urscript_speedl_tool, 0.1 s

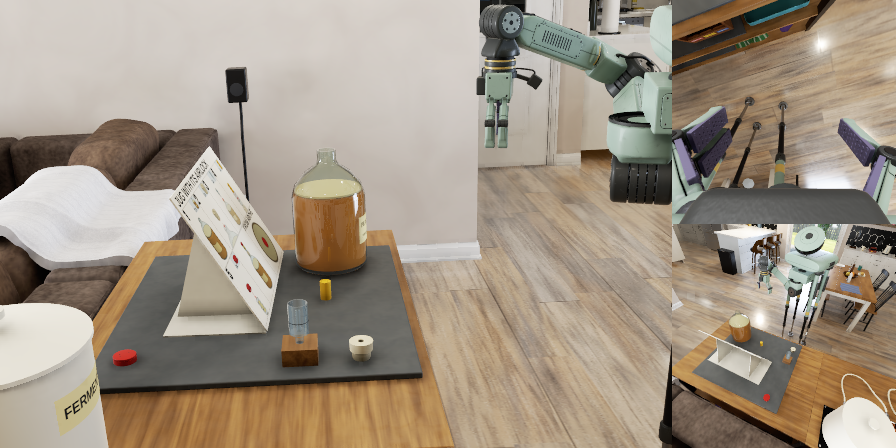R 330 353 1607, 0 100 0, 27 0 96, 120. Base. Camera 633, -1 31 95, 100 4 0

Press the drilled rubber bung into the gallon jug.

speedl(in_tool([0.000, 0.000, 0.000, 0.00, 0.00, 0.00]), a=5)
rq_move(0)
set_base([0.054, 0.068, -0.07])
